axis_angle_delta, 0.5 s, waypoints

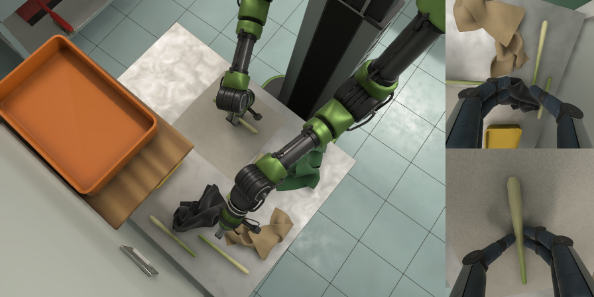R 319 -83 839, 12 0 -99, 99 1 12, 11, tips 0 -15 144, 12 13 146, -12 13 146. L 633 141 964, 13 0 -99, 99 8 13, 31, tips 0 25 146, 12 -23 147, -12 -23 147. Base. Camera 729 210 2141, -21 -19 -96, -66 75 0

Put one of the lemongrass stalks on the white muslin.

right position: 0.0 0.0 0.0; gripper: 3.0; thumb: 0.0 -0.9 0.1; index: 0.0 1.0 0.0; middle: 0.0 1.0 0.0
left position: 0.0 0.0 0.0; gripper: 3.1; thumb: 0.0 0.0 0.0; index: 0.0 0.0 0.0; middle: 0.0 0.0 0.0
base: 0.1 0.0 0.0
